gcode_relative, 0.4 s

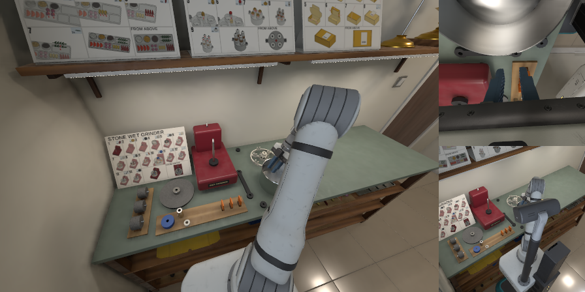R 430 -267 173, -4 44 -90, -100 -9 0, 22. Base. Camera 6 127 731, 75 -21 -63, -27 -96 0

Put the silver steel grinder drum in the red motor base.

G91 G1 X-61.2 Y-62.8 Z-9.7 A-3.2 B-0.3 C-5.2 S22.1
